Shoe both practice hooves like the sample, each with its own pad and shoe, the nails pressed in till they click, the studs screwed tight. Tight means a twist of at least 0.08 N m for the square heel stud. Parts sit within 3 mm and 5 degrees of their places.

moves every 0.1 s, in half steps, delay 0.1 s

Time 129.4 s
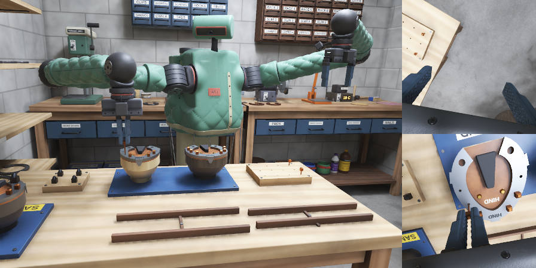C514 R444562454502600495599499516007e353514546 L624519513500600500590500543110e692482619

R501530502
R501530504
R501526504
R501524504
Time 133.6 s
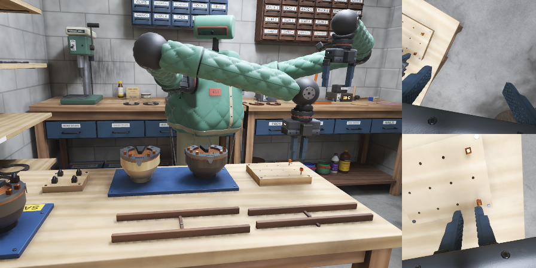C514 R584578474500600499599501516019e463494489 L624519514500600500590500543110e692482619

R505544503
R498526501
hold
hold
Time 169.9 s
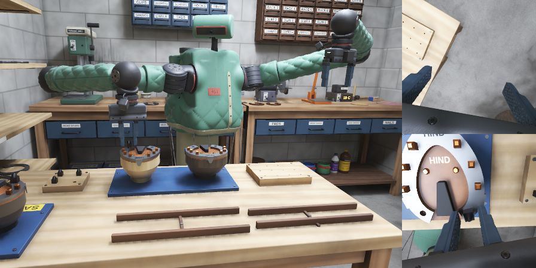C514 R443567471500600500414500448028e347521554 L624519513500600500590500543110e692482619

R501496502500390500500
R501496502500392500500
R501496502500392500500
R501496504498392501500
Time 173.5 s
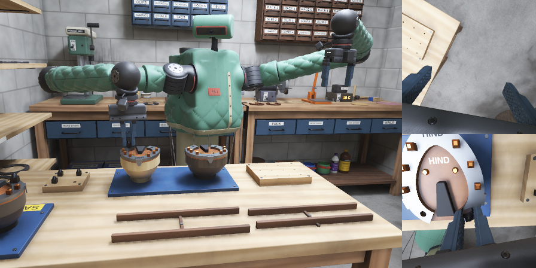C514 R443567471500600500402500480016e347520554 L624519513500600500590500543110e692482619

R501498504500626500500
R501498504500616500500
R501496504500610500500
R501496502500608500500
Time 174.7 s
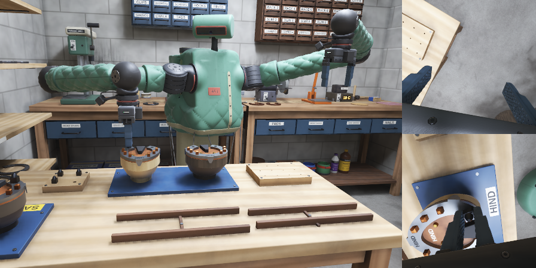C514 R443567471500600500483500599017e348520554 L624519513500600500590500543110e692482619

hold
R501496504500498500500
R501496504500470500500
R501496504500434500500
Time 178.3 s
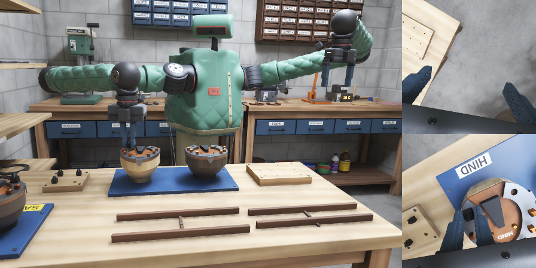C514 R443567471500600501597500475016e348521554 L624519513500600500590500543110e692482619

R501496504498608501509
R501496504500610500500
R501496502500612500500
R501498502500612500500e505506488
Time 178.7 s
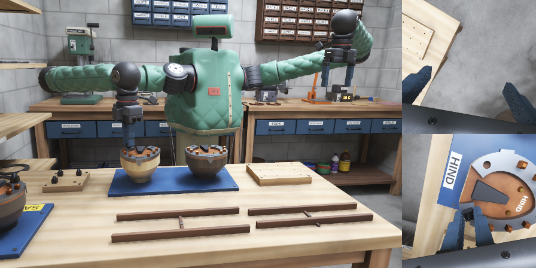C514 R443567471500600500548500412016e348521554 L624519513500600500590500543110e692482619

R501498502500610500500
R501498502500610500500
R501498502500610500500
R501496502500610500500
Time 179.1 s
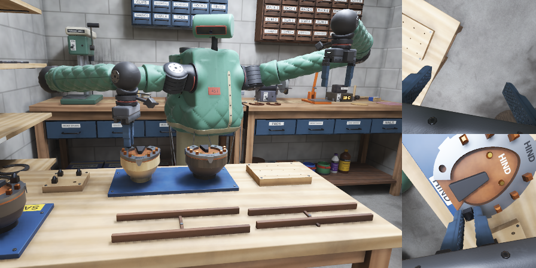C514 R443567471500600501468501405016e348520554 L624519513500600500590500543110e692482619

R501496502498610501500
R501496502498610501500
R501496502500608500500
R501496502500610500500
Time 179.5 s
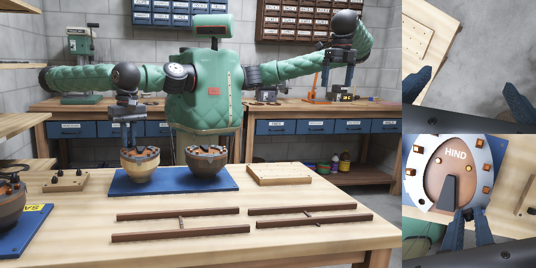C514 R443567471500600500414500449016e347520554 L624519513500600500590500543110e692482619

R501496504501612502500
R501496504501612502500
R501498502500610500500
R501498502498612501500
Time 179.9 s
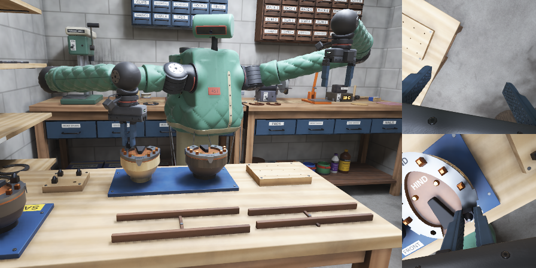C514 R443567471500600500408500539016e348521554 L624519513500600500590500543110e692482619

R501496504498612501500
R501496504500610500500
R501496502500594500500
R501496502500576500500
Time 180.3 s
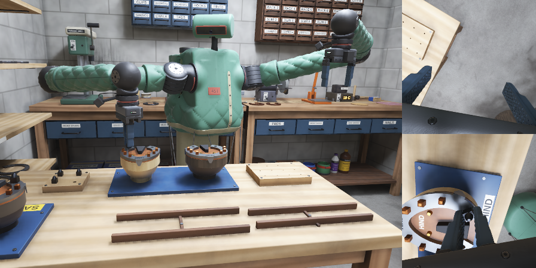C514 R443567471500600500462500592016e347521554 L624519513500600500590500543110e692482619

R501496502500548500500
R501496502500518500500
hold
hold
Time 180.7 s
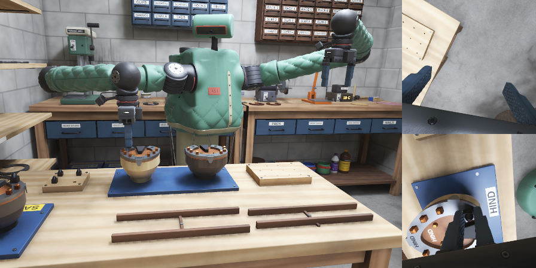C514 R443567471500600500482500598016e348521554 L624519513500600500590500543110e692482619

R501496502500500500512
hold
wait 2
R501498504498486501500
R501496504498452501500
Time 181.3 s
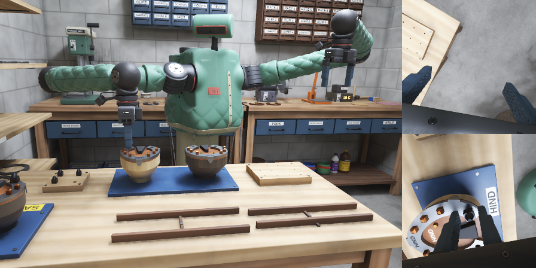C514 R443567471500600500481500598028e348521554 L624519513500600500590500543110e692482619

R499496504500420500500
R499496502500402500500
R501496502500392500500
R501496502500388500500
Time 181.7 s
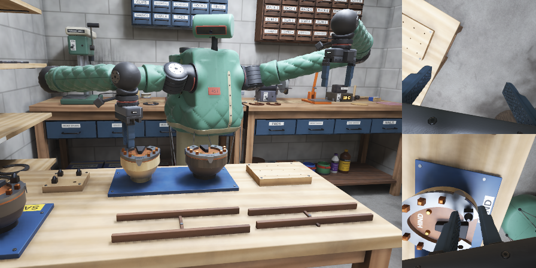C514 R443567471500600500429500570028e347521554 L624519513500600500590500543110e692482619

R501496502500388500500
R501496504500386500500
R501496504499390498500
R501498504499390498500
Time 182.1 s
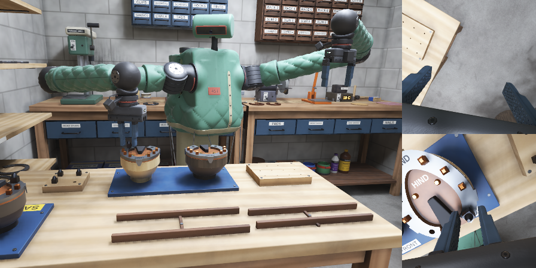C514 R443567471500600500400500494028e347521554 L624519513500600500590500543110e692482619

R501496502500388500500
R501496502498388501500
R501496502498388501500
R501496504500390500500
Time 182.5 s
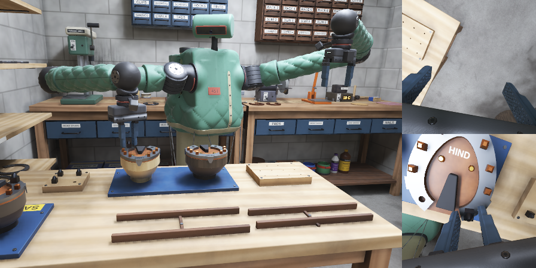C514 R443567471500600500437500422028e347521554 L624519513500600500590500543110e692482619

R501496504500396500500
R501496502500412500500
R501496502500434500500
R501498502500460500500
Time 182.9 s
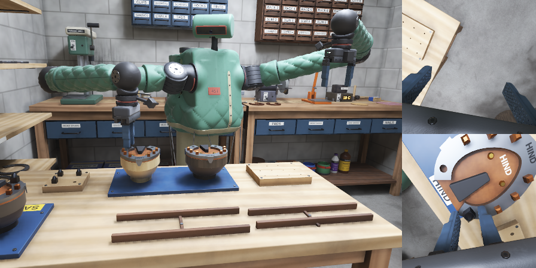C514 R443567471500600500504500400028e348521554 L624519513500600500590500543110e692482619

R501498502500480500488
hold
R501496504500498500500
hold
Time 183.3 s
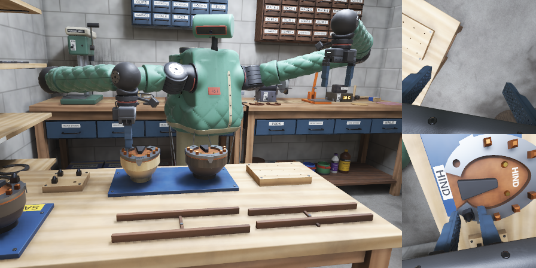C514 R443568471500600500518500402016e348521554 L624519513500600500590500543110e692482619

R501496502500514500500
R501496502500548500500
R501496502500578500500
R501496502498596501500
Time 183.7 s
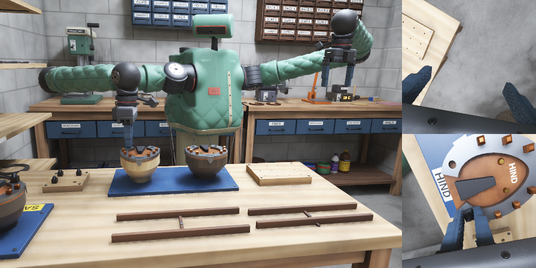C514 R443567471500600501502501400016e348521554 L624519513500600500590500543110e692482619

R501496504498602501500
R501496504500602500500
R501496502500602500497
R501496502500602500496
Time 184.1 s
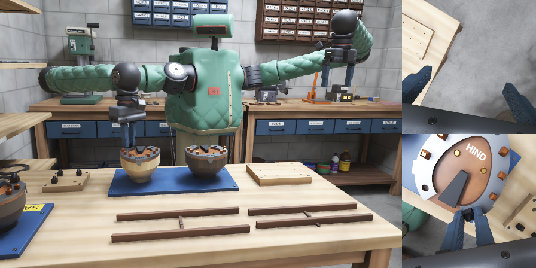C514 R443568471500600500428500431016e348521554 L624519513500600500590500543110e692482619

R501496502500606500509
R499496502500606500500
R499496504498602501500
R501496504501602502500
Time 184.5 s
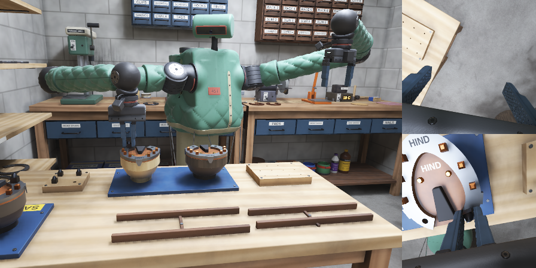C514 R443567471501600500400501502016e347521554 L624519513500600500590500543110e692482619

R501496504500598500500
R501498502500584500500
R501498502500560500490
R501496502500532500500
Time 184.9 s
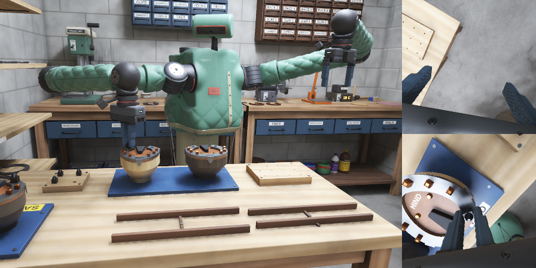C514 R443568471500600500423500563016e347521554 L624519513500600500590500543110e692482619

R501496502500510500500
hold
R501496502498508501493
R501496502498526501493
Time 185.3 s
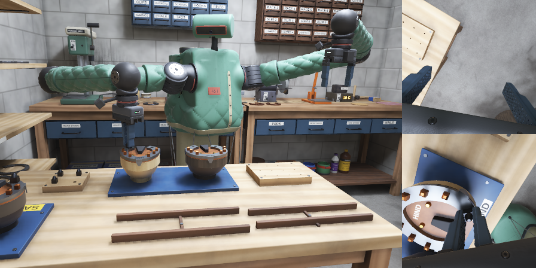C514 R443568471500600500429500570013e347521554 L624519513500600500590500543110e692482619

R501496504500542500493
R501496504500548500500
R501496502500548500500
R501496502500548500500
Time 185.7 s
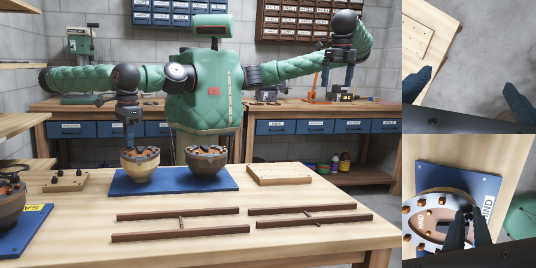C514 R443568471500600500454500589013e347521554 L624519513500600500590500543110e692482619

R501496502500540500500
R501496502500522500500
hold
hold
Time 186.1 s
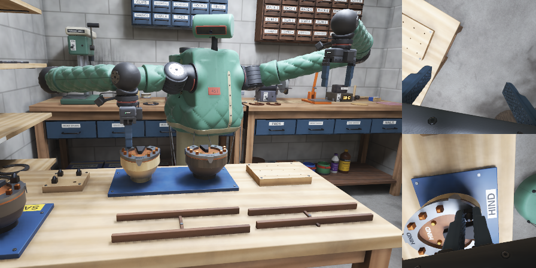C514 R443568471500600500475500597013e347521554 L624519513500600500590500543110e692482619

R501496502500518500500
R501496504500536500500
R501496502500544500500
R501496502500542500500
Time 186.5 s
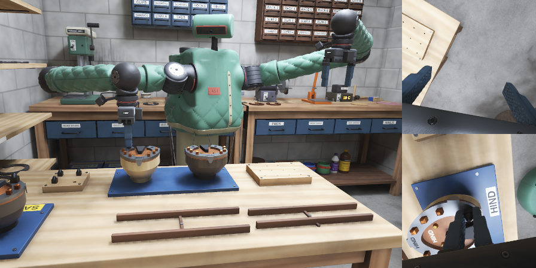C514 R443568471500600500492500600013e347521554 L624519513500600500590500543110e692482619

R501496502500526500500
hold
hold
R501496502500500500515
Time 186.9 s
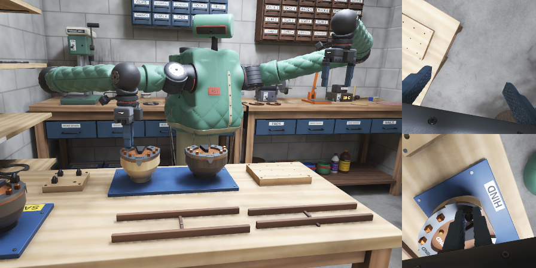C514 R443568471500600500508500600013e347521554 L624519513500600500590500543110e692482619

hold
hold
R501496504
R501496504498494501500
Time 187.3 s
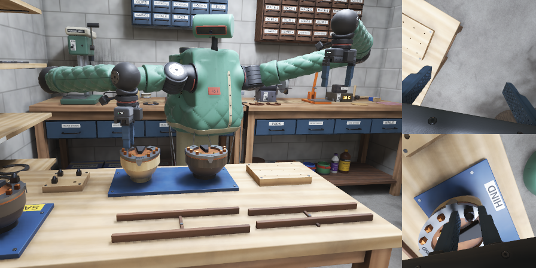C514 R443568471500600500508500600028e348521554 L624519513500600500590500543110e692482619

R501496504498464501500
R499496504500430500500
R499496502500416500500
R501496502500416500500
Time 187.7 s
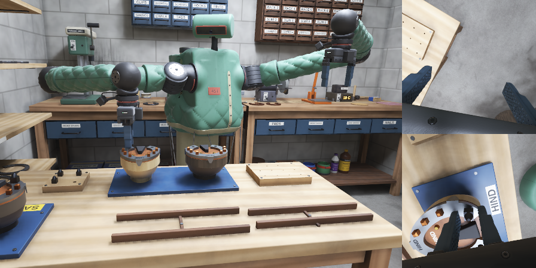C514 R443567471500600500474500597028e347521554 L624519513500600500590500543110e692482619

R501498502500416500500
R501498504500418500500
R501496504498420501500
R501496504498420501500
